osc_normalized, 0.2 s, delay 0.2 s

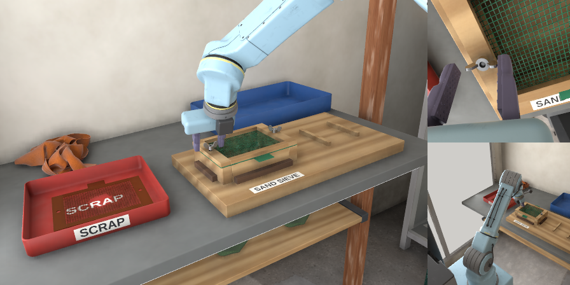R 671 193 903, 36 -8 -93, -21 -98 0, 43. Camera 3 541 1230, 82 -41 -40, -48 -88 -7

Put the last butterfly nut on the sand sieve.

[-0.011, -0.014, 0.013, 0.004, 0.030, -0.096, -0.20]
